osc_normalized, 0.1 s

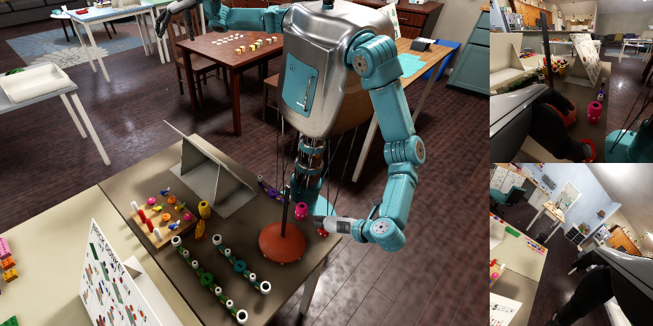R 498 -251 1326, 26 0 -97, 97 0 26, 96, tips 15 -12 123, 21 106 124, 4 106 125. L 237 416 867, -33 -57 -76, -87 50 1, 67, tips 15 -6 124, 21 -88 126, 4 -88 125. Base. Camera 704 797 1628, -29 -68 -67, -90 42 -3

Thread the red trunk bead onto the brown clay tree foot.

[0.000, 0.000, 0.000, 0.000, 0.000, 0.000, -1.00, 0.000, 0.000, 0.000, 0.000, 0.000, 0.000, 0.000, 0.000, 0.000, -0.017, -0.001, -0.083, 0.002, -0.015, 0.003, -0.40, 0.000, 0.000, 0.000, 0.000, 0.000, 0.000, 0.000, 0.000, 0.000, 0.000, 0.000, 0.000]
